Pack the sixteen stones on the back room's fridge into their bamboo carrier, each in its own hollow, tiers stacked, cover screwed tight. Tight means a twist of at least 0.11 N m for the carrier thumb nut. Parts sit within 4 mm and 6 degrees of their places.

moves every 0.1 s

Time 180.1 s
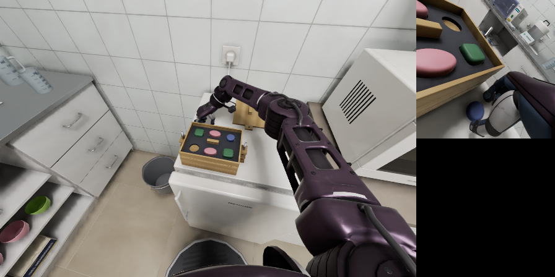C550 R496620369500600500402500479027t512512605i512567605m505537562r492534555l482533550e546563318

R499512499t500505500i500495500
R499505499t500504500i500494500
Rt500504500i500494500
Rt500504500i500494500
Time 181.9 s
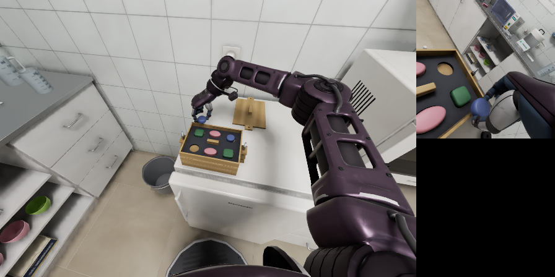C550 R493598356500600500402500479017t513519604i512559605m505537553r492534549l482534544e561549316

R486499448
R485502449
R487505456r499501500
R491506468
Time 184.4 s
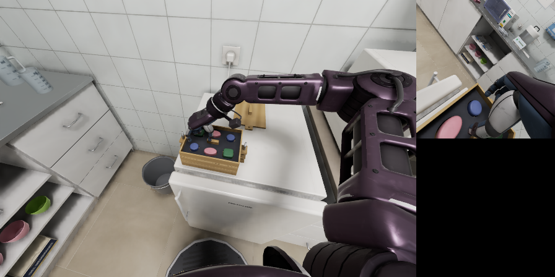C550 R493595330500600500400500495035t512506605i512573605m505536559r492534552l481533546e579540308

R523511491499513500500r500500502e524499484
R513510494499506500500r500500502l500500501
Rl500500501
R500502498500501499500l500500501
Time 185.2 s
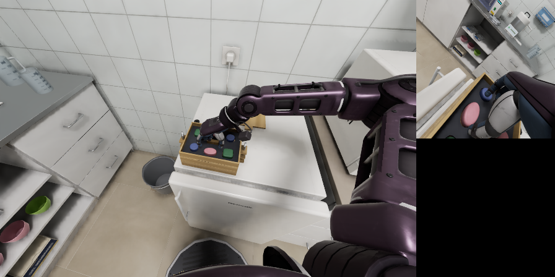C550 R501599327500600500401500511037t512506605i512573605m505537562r492534555l482533549e585541304

R500518499500502500500t500504500i500496500l501500502
R500520499
R499516499t500504500i500496500
R499509499t500503500i500495500
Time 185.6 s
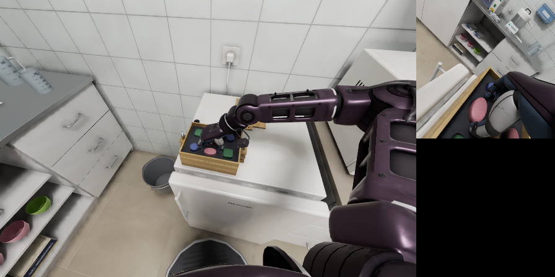C550 R502606327500600500401500513031t512509605i512569605m505537562r492534555l482533550e584544304

Rt500504500i500495500
Ri501495500
Rt500504500i501498500
R499500499500502500500t501502500i501497500
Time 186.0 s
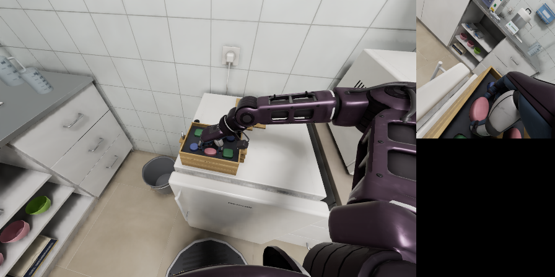C550 R502607327500600500401500513029t512511605i512567605m505537562r492534555l482533550e584544305

R499500499500505500500t501506499i501492499m500500499r500500498l500500498
R499500499500506500500t501509499i501490499m500500497
R499500499500506500500r500500497
Rt501510499i501490499m500500497l501500498
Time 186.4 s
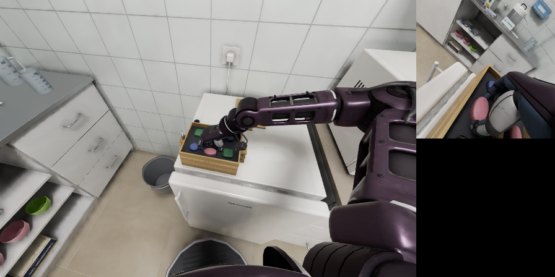C550 R501607327500600500402500520027t512512604i513565605m505537560r492534553l482533549e585544304

Rt501507499i501493499
Rt500502500i500498500m500500501r500500501l500501500
Rt500499500i500501500l500500501
Rt500496500i500503500
Rt500495500i500505500
hold
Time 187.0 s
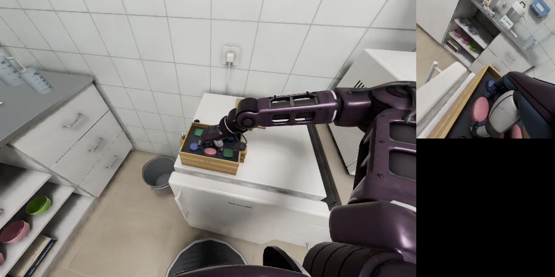C550 R501607327500600500402500521030t512510604i513567605m505537560r492534554l482533548e585544304

Rt500498500
Ri500502500
hold
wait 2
R500488499
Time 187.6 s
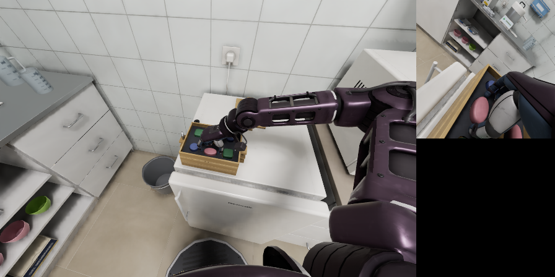C550 R501607327500600500402500521035t512507604i513571605m505537560r492534554l482533548e585544304

R501476501500502500500t501494500i500508500m500500501l500500501e504487495
R505464508500508500500t501492500i500509500r500500501e505479492
R511460516500515499500m500500502e509481489
R519464528500522499500r500500501l500500501e510485488
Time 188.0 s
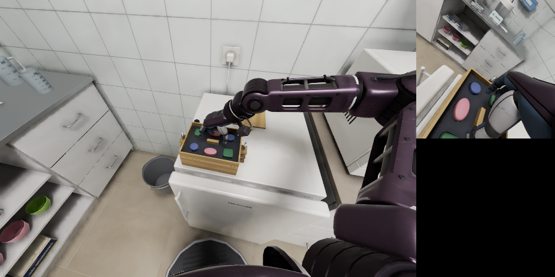C550 R505593332500600500406500535046t513500604i513580605m505537561r492533554l482533549e587537301

R525473537500527500500r500500501e509489489
R529486543500530500500
R531496545501530500500
R532504546501529499500
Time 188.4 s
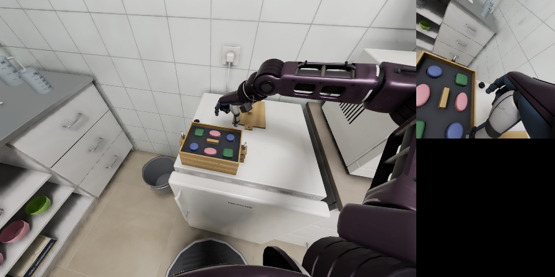C550 R517588349499600500428500569047t513499604i513580605m505537562r492533555l482533550e590534298

R530509544500526499500
R525511537500520499500
R519511528501514499500
R510507515
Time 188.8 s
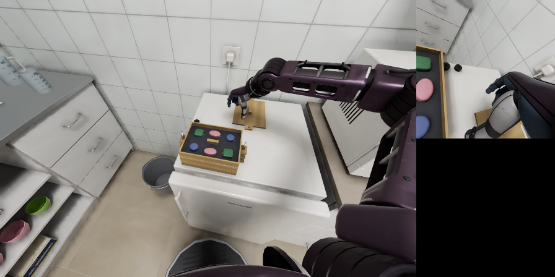C550 R526592363500600499448500585047t513499604i513580605m505537562r492533555l482533550e589536299

R503503505501502500500
hold
hold
hold
R505500507500503500500
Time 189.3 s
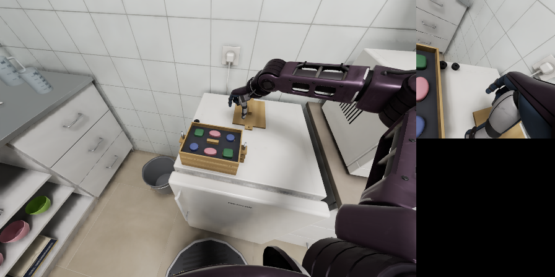C550 R527592364500600500448500586047t513499604i513580605m505537562r492533555l482533550e589537300

R511502517500507500500e496498503
R518506527500513500500
R523510534500518499500
R526515538500523499500
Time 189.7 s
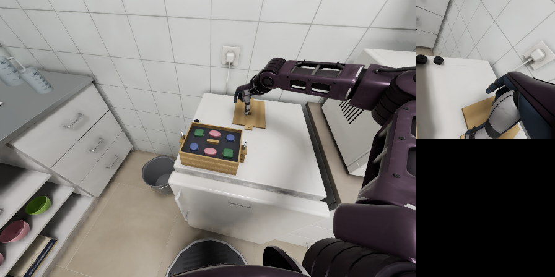C550 R533595374500600499462500593047t513499604i513580605m505537562r492533555l482533550e586537302

R527517539501526499500
R527519539501528500500
R526520538501527500500
R525520536501524499500
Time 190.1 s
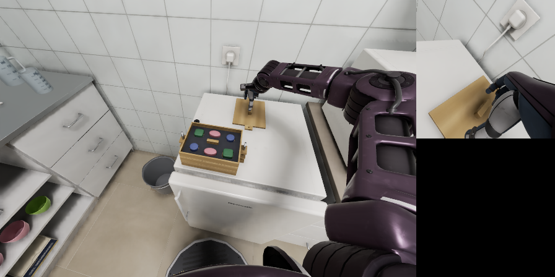C550 R544602390499600499498501600047t513499604i513580605m505537562r492533555l482533550e577542309

R523519534501520499500
R518515526501515499500
R512510518501509500500
R506504509
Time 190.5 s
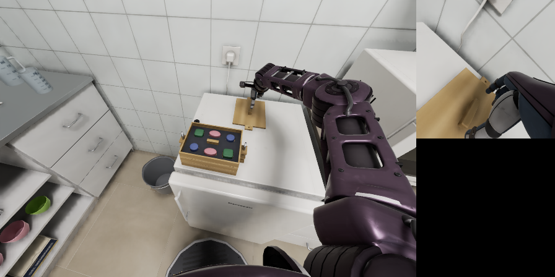C550 R552609401500600499519501598047t513499604i513580605m505537562r492533555l482533550e567549314

hold
R500499499501501499500
hold
hold
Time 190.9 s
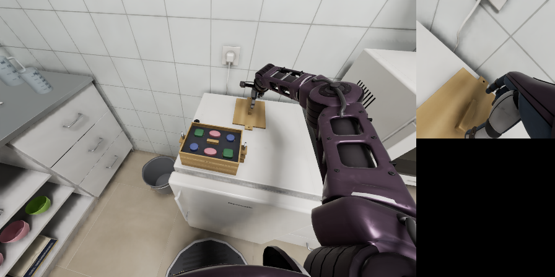C550 R553609402500600500521500598047t513499604i513580605m505537562r492533555l482533550e566550315

hold
R499508499
R499516499
R499522499e494511502
